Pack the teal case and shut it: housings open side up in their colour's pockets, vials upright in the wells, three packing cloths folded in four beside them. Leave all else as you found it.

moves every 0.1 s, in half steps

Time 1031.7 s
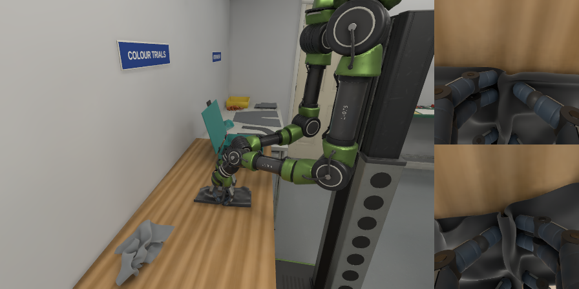C523 R508657481499600495597500478014t500486643i512518645m488517645e606585507 L504657458501600505402500522016t500516643i512482645m488484645e586585397

Rt500498501
Rt500498501i500501501m500501501 Lt500501501i500500501m500500501
Rt500498501 Lt500502501i500499501m500498501
hold
Ri500502502 Li500498502
Lt500502502
Rt500503499i500499501m500498500 Lt500499500i500501501m500501500
Rt500510497i500494499m500493498 Lt500492497i500506499m500507498
Rt500517492i500488496m500487495 Lt500484493i500512496m500513496
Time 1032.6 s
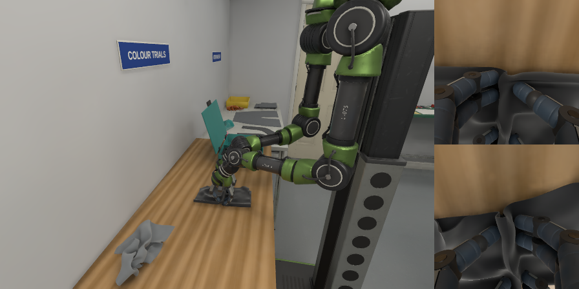C523 R508657481499600495597500478013t500486644i512517645m488516646e606585507 L504657458501600505402500522013t500515644i512484645m488485645e586585397

Rt500518491i500486495m500486494 Lt500483492i500514495m500514495
Rt500514493i500487496m500488496 Lm500511496
Li500510497
Lt500489496
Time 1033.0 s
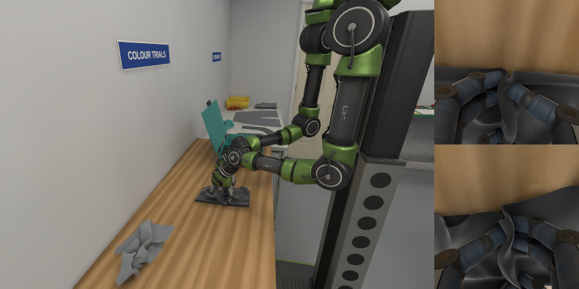C523 R508657481499600495597500478001t500493641i512512644m488510644e606585507 L504657458501600505402500522002t500508641i512489644m488490644e586585397

Li500510497
Rt500513494i500489496m500490496
Lt500488495i500511496m500510496
hold
R503498501 L503500497m500511496
R503490501 L503492497
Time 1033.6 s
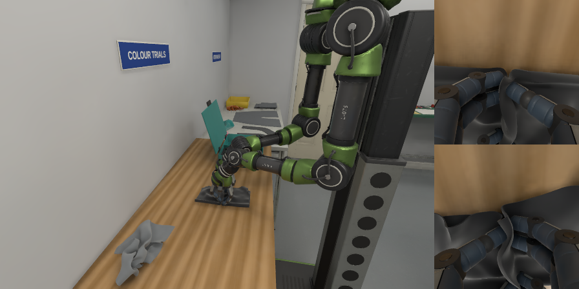C523 R508657481499600495598500478001t500493642i512511644m488510644e606585507 L504657458501600505402500522001t500508642i512489644m488491644e586585397

R503480501 L503482497
R502468499 L503470497t500488494i500512496
R504462499 L504462499
R504460499 L504460499
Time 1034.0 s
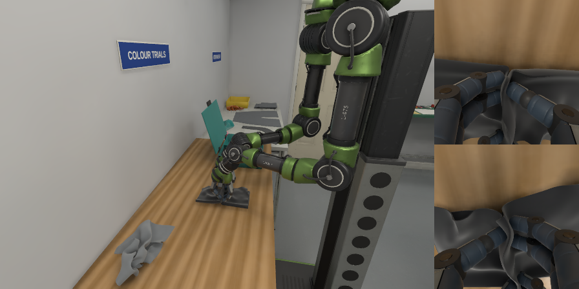C523 R508652481499600495597500478001t500493642i512511644m488510644e607585507 L504652458501600505402500522000t500508642i512489645m488491644e587585396

R506460498 L504460499t500487494i500512495m500511495
R504460499 L504462499
R506466498 L504466499
R504472501 L504472499
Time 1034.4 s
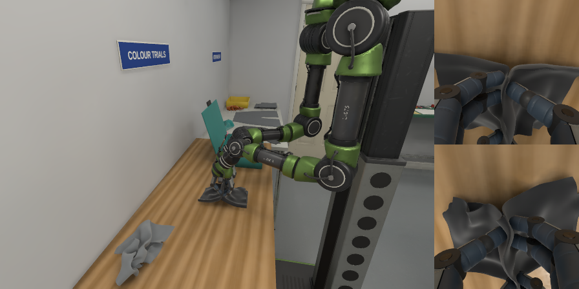C523 R509647481498600495597500478001t500493642i512511644m488510644e608585507 L505647458501600505402500522000t500508642i512490645m488491644e587585395

R504482501 L502482499
hold
hold
hold
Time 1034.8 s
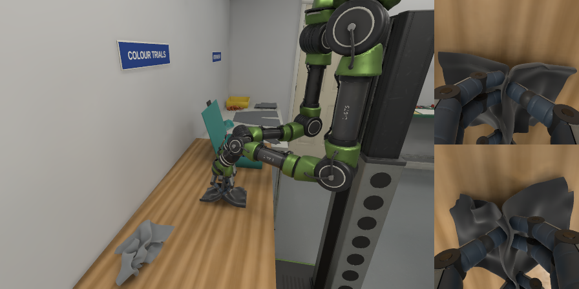C523 R509644481499600495598500478001t500493642i512511644m488510644e609585507 L505645458501600505402500522000t500508642i512489645m488491644e587585395

hold
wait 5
R502488499 L502488499
R502476499 L502476499
R504460499 L504460499
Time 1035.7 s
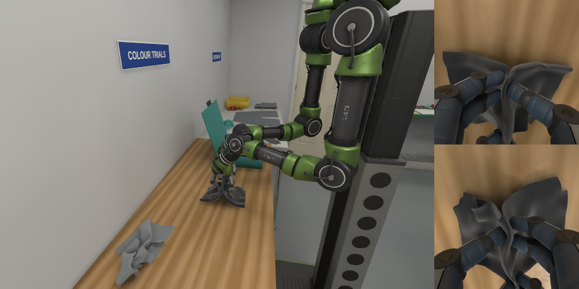C523 R509642481499600495598500478001t500493642i512511644m488510644e609585507 L505642458501600505402500522000t500508642i512489645m488491644e587585395

R506448498 L506448498
R508440498 L506440500
R508438499 L506438500
R510438499 L506438498
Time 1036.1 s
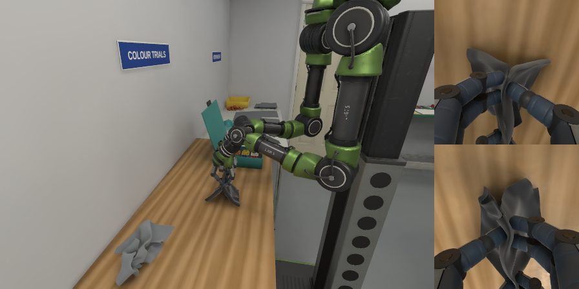C523 R510632480498600495597500478001t500493642i512511644m488510644e609585508 L506633458501600505402500522000t500508642i512489645m488491644e588585395

R510438499 L508438498
R513438496 L511438496
R518438496 L516438497
R522438495 L522440495
